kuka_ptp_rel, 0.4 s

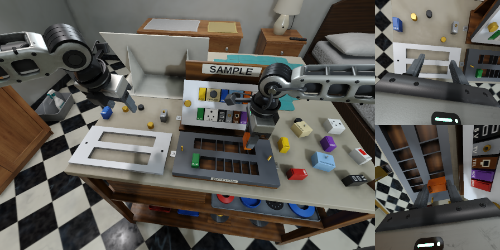R joints 86 57 -103 111 -98 75 -20, 405 -247 88, 0 0 -100, 97 -26 0, 43. L joints 91 40 -94 102 77 -72 41, 507 128 179, 31 -14 -94, -39 -92 0, 62. Torso joints 435. Base. Head -8 48. Camera 118 -11 506, 66 -9 -75, -14 -99 0

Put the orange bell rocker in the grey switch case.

R: PTP_REL {A1 -0.17, A2 -0.47, A3 0.06, A4 -0.35, A5 -0.04, A6 -0.04, A7 0.14}
R: GRIP(32.9)
L: PTP_REL {A1 -0.03, A2 0.02, A3 0.00, A4 -0.06, A5 0.02, A6 0.04, A7 -0.08}
